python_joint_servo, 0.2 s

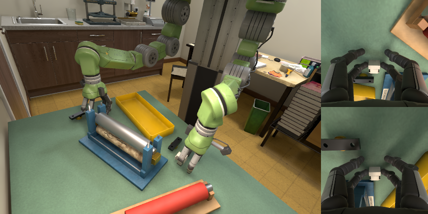R joints 5 12 56 38 136 135 -54, 588 -215 879, 0 10 -99, -100 0 0, 45, tips 19 -31 146, 18 30 146, -18 23 146, -18 -23 146. L joints 5 -1 77 27 140 129 -50, 555 212 879, 0 -11 -99, 100 0 0, 45, tips 18 30 147, 18 -30 146, -18 -23 146, -18 23 146. Torso joints 688. Base. Camera 955 312 1336, -72 -43 -54, -57 81 11
right.servo_j([0.085, 0.209, 0.981, 0.663, 2.366, 2.363, -0.943])
right.gripper.move(0.045)
right.move_thumb(0.019, -0.031, 0.146)
right.move_index(0.018, 0.030, 0.146)
right.move_middle(-0.018, 0.023, 0.146)
right.move_ring(-0.018, -0.023, 0.146)
left.servo_j([0.086, -0.019, 1.341, 0.467, 2.439, 2.253, -0.868])
left.gripper.move(0.045)
left.move_thumb(0.018, 0.030, 0.147)
left.move_index(0.018, -0.030, 0.146)
left.move_middle(-0.018, -0.023, 0.146)
left.move_ring(-0.018, 0.023, 0.146)
torso.move(0.688)
base.move(0.000, 0.000, 0.000)

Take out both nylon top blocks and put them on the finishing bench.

right.servo_j([0.085, 0.215, 1.003, 0.652, 2.345, 2.393, -0.945])
right.gripper.move(0.044)
right.move_thumb(0.019, -0.030, 0.146)
right.move_middle(-0.018, 0.024, 0.146)
right.move_ring(-0.018, -0.024, 0.146)
left.servo_j([0.086, -0.014, 1.393, 0.445, 2.402, 2.312, -0.903])
left.gripper.move(0.060)
left.move_thumb(0.018, 0.039, 0.147)
left.move_index(0.018, -0.040, 0.146)
left.move_middle(-0.018, -0.038, 0.146)
left.move_ring(-0.018, 0.038, 0.146)
